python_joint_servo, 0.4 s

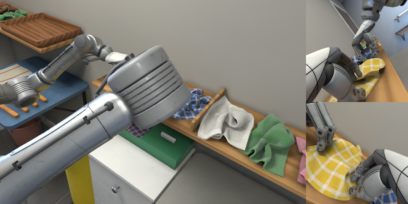R joints 118 51 -124 109 53 -42 104, 737 -112 1099, 16 1 -99, 99 5 16, 9, tips 16 38 135, 26 64 136, 7 64 136, -11 43 71. L joints 55 24 -13 87 83 -69 -29, 747 26 1107, 16 -54 -83, -26 79 -56, 26, tips 15 -30 134, 25 -73 136, 7 -72 135, -11 -43 71. Torso joints 724. Base. Camera 162 -572 1637, 62 51 -60, 67 -74 7
right.servo_j([2.062, 0.886, -2.171, 1.901, 0.922, -0.738, 1.807])
right.gripper.move(0.009)
right.move_thumb(0.016, 0.038, 0.135)
right.move_index(0.026, 0.064, 0.136)
right.move_middle(0.007, 0.064, 0.136)
right.move_ring(-0.011, 0.043, 0.071)
left.servo_j([0.960, 0.426, -0.232, 1.524, 1.445, -1.204, -0.507])
left.gripper.move(0.026)
left.move_thumb(0.015, -0.030, 0.134)
left.move_index(0.025, -0.073, 0.136)
left.move_middle(0.007, -0.072, 0.135)
left.move_ring(-0.011, -0.043, 0.071)
torso.move(0.724)
base.move(0.000, 0.000, 0.000)

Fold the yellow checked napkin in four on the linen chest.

right.servo_j([2.053, 0.883, -2.171, 1.899, 0.911, -0.740, 1.814])
right.gripper.move(0.014)
right.move_thumb(0.015, 0.033, 0.135)
right.move_index(0.026, 0.064, 0.135)
right.move_middle(0.007, 0.064, 0.135)
left.servo_j([0.917, 0.471, -0.238, 1.624, 1.373, -1.202, -0.399])
left.gripper.move(0.031)
left.move_thumb(0.014, -0.025, 0.135)
left.move_middle(0.007, -0.073, 0.135)
left.move_ring(-0.011, -0.043, 0.070)
